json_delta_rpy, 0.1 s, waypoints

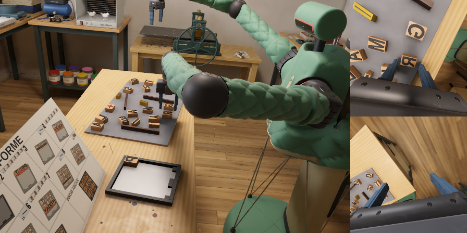R 857 -501 299, 0 0 -100, -22 -97 0, 110. L 643 123 62, 0 0 -100, -99 -11 0, 55. Base. Camera 456 1271 652, 11 -87 -48, -98 -17 8

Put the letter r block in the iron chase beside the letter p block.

{"right": {"position": {"x": -0.3, "y": 0.4, "z": 0.5}, "rotation": {"roll": 0.0, "pitch": -0.2, "yaw": 0.9}}, "left": {"position": {"x": -1.8, "y": -5.4, "z": -2.3}, "rotation": {"roll": -0.1, "pitch": -0.1, "yaw": -2.1}}, "base": {"forward": 0.0, "left": -0.3, "turn_left": 0.0}}
